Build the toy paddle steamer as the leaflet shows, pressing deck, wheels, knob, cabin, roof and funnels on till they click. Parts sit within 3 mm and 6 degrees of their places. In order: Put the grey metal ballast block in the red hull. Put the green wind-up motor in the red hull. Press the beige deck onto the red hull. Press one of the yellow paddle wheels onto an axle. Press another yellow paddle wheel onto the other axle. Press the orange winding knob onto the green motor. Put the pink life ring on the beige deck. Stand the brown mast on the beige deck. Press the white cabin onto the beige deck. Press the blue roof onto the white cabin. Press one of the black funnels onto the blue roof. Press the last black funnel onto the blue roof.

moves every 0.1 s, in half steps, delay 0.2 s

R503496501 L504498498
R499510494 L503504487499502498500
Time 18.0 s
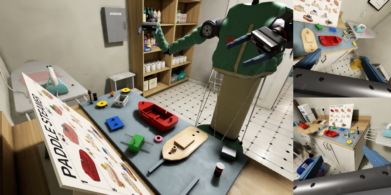C528 R501520524481542411402497519110e561573660 L582526385412547507490467594110e729568344

R490532485502500499500 L503512470496508497500
R482556473504500500500 L502526450493514495500
R478574464506500499500 L500542437492518493500
R479584457508500498500 L498556432491522491500
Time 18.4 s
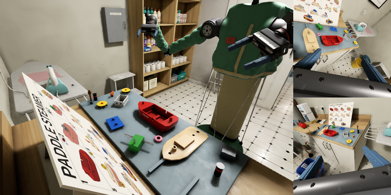C528 R499528521482543412402497519110e561574660 L581529379414550511495470595110e733566344

R482592453508500498500 L496564428488526490460
R484594454508502498500e479478497 L494564425487526491460
R489592454508502498500e474480493 L494562425487524491463
R496592446510500497500 L493564423485526492500
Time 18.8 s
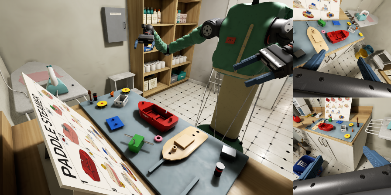C528 R494548511482548414402497519110e558571660 L580542363421557522511477597070e737565344

R505584437508500498500 L492564426485526492500
R513564431508500498500 L492558428486524494500
R521542425507500496500 L493554432487524495500
R524520421505502497500e454560416 L493552436487522495500
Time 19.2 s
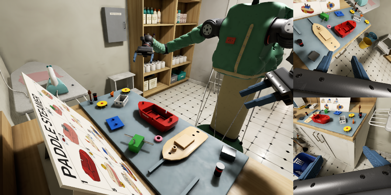C528 R494565499483553417402498519110e553569657 L578555348428563529526485595051e735566344

R525496419506502499500e455580395 L494554438487522495500
R526478416508500498500e445566384 L492554439485522496500
R526462416508500498500 L489552445487522497500
R526452416508500498500 L489550454487520497500
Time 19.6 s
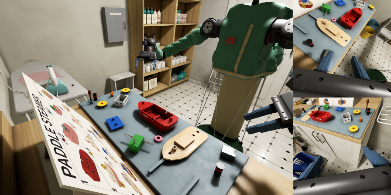C528 R499568479483559421402499519110e540582635 L576569332437569536545494589051e726569344

R519446412507500496500 L486542471490514498500
R510444411507500496500 L486534489493510499500
R505446411508500498500 L491518500
R502446410508500498500 L497502504
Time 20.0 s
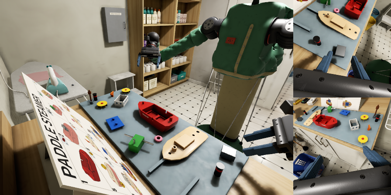C528 R502559461485563424402499519110e529586615 L573579325443573538554499584051e721571344

R502450419505500497500
R504454427505500497500
R502464445
R500470460503500501500
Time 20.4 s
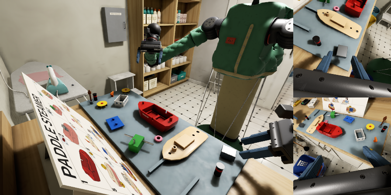C528 R503548440486568428402500520110e516582582 L572581325443573538556500583051e719572344

R499484480
hold
R502498504
hold
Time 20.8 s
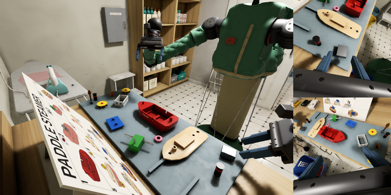C528 R503544434486569429402499520110e513580574 L572581325443573538555500583051e719572344

hold
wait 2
R501496506 L500494504
hold
L502494504
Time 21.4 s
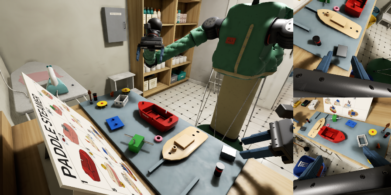C528 R503544434486569429402500520110e513580574 L572581325443573538555500583051e719572344

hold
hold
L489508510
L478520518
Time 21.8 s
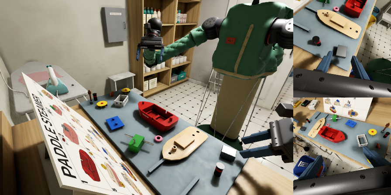C528 R503544434486569429402500520110e513580574 L572580325443573538555500583051e719572344

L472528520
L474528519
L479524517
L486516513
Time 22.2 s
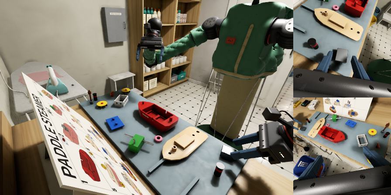C528 R503544434486569429402500520110e513580574 L566586329443573538556500583051e715575345

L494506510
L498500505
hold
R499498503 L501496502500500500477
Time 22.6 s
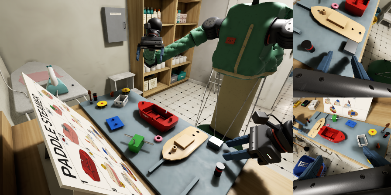C528 R503544434486569429402499520110e513580574 L565589330443573538555500583051e714577346

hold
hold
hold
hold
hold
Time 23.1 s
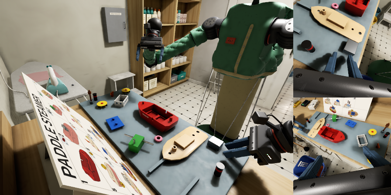C528 R503544434486569429402500520110e513580574 L565589330443573538555500583028e714577346

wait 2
L505478502500510500523
L511460504499518498500
L509446509497524499500
L504448518497528499500
L494470525500524500500
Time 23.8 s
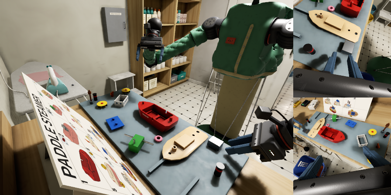C528 R503544434486569429402499520110e513580574 L566584330447573543563500578041e712575345

L488498526500518500500
L492508515500510500500
L497500508
hold
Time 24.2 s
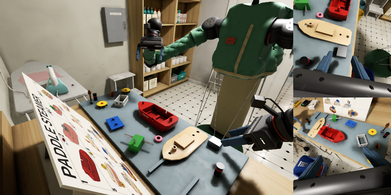C528 R503544434486569429402500520110e513580574 L564580334455574550575500567051e706573343

hold
L501496502
hold
L495504507
L488516517
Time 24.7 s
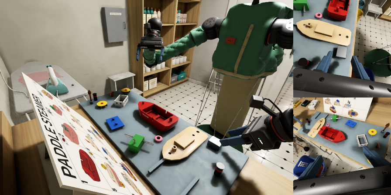C528 R503544434486569429402499520110e513580574 L564580335455574551575500566051e706573343

L485526523500498500500e475524512
L483528524
L482526522499498498500
L485520519
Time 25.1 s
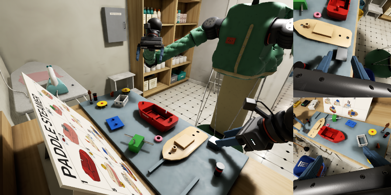C528 R503544434486569429402500520110e513580574 L561585338455573550574500567051e704577345

L491510513
L498502505
hold
L501496502500500500477
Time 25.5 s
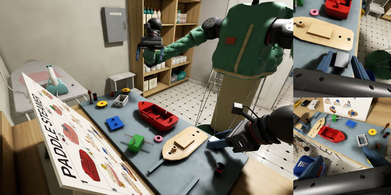C528 R503544434486569429402500520110e513580574 L559589341455574550574499567051e702578346

hold
hold
hold
hold
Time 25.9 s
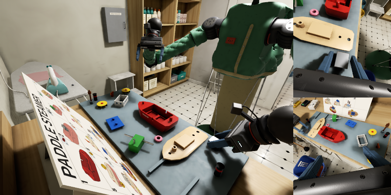C528 R503544434486569429402500520110e513580574 L559589341455574550574499567033e702578346

hold
L502496504500500500493
L502496504500500500504
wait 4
L501472502
L499446503
L490424512
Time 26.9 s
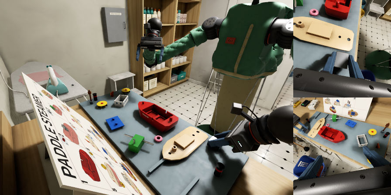C528 R503544434486569429402500520110e513580574 L559589341455574550574499567033e702578346

L476418523
L453428541
L433446558499502503500
L423472567
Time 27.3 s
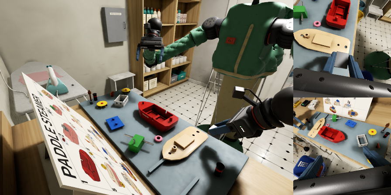C528 R503544434485569429402499520110e513580574 L556575343455574550574499567033e698574344

L420484568e406512522
L418490569
L418494569
L419496566
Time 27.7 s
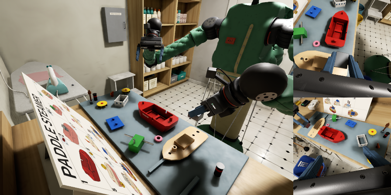C528 R503544434486569429402500520110e513580574 L537568358455574550575500566033e676574347

L418498569
L421500566
L424508564
L434522557e428514540
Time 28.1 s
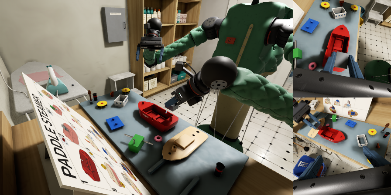C528 R503544434486569429402500520110e513580574 L519568372455574550575500566033e659574352

L453534541
L476542523500502500500
L497536504
L505520497
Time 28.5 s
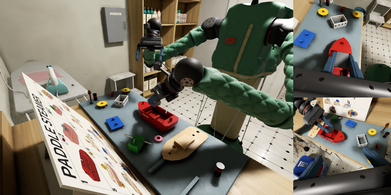C528 R503544435486569429402500520110e513580574 L506573383455574550575500566033e650576357

hold
hold
hold
hold
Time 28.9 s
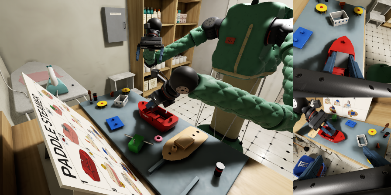C528 R503544435486569429402500520110e513580574 L505579383456574551575500566033e650578358

hold
L504496498
L505496497
hold
hold
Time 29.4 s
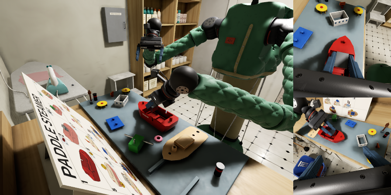C528 R503544435486569429402500520110e513580574 L505579383456574551575500566033e650578358

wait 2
L503498501
L503500501501500502500
L503504501
L504508500
L504508500
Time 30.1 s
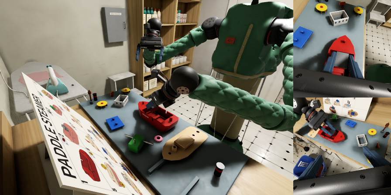C528 R503544435486569429402500520110e513580574 L505579383455574551575500566033e650578358

L503508501
L502508499
L502508499
L503506501
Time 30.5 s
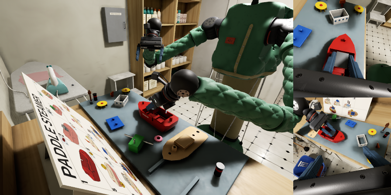C528 R503544435486569429402500520110e513580574 L506582383455573551575500566033e651580359

L503508501
L503508501
L504506500
L504506498
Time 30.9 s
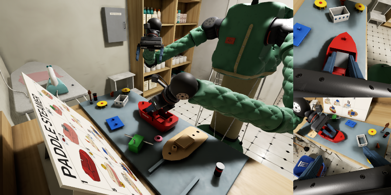C528 R503544435486569429402500520110e513580574 L506585383455573551575500566033e652581359

L502508499
L503508501
L503508501
hold
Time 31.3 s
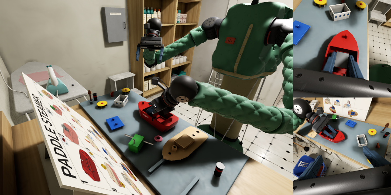C528 R503544435486569429402500520110e513580574 L506587383455573551575500566033e652582360

hold
L503500501500500500510
L503500501500500500509
hold
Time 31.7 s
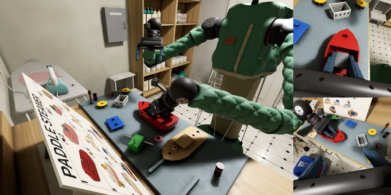C528 R503544435486569429402500520110e513580574 L506588383455574551575500566033e652582360

hold
hold
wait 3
L504492498
L509476491
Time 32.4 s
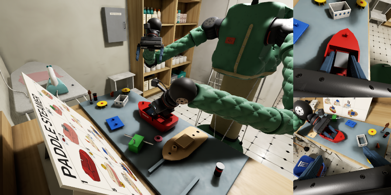C528 R503544435486569429402500520110e513580574 L506588383455574551575500566042e652582360

L515456486500498500517
L518448482501486502500
R504496498 L516450479504474503500
R504498480500502500500 L520460477504468503500e524508495
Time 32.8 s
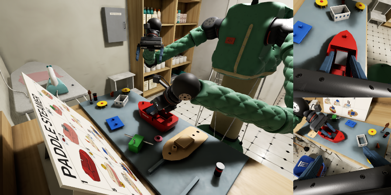C528 R503544435486569429402500520110e513580574 L508581380453573549572500569059e654579357

R501504457500504500500 L523474475502466504500
R498516432498506501500 L527486473502464504500
R496524415498506501500e510522420 L530492474504464503500
R497530408498506501500 L530494474503466505500
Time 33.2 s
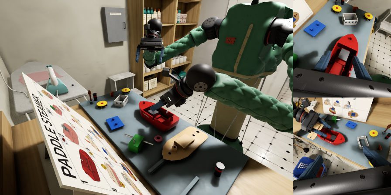C528 R502546426484569429402500522110e513581566 L512575375440571536552500585059e664581355

R496532406498508501460 L531496473503466505500
R496532406498508501460 L532494475502466504500
R495532404498506501460 L532496475500464504500
R494534402498508501460 L532496475500464504500
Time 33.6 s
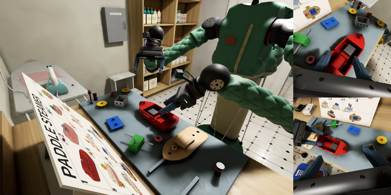C528 R501554405480568430404500527103e516585549 L519575369430569520528500596059e674584353

R494536402498508501470 L532498475500464504500
R494534407496508502500 L531496473500464504500
R494532405496508502500 L532496475500464504500
R493532408498508501500 L532496475499466503500
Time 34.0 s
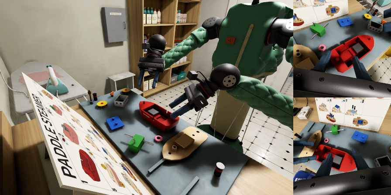C528 R500562383476567430405500532052e520586531 L526575363425566500500500600059e683588354

R494534405498508501500e533502413 L532498475499464503500
R492536406498508501500 L532498475500464504500
R491534409496506502500 L534502474497464504500
R492530419496506502500 L534502474497464504500
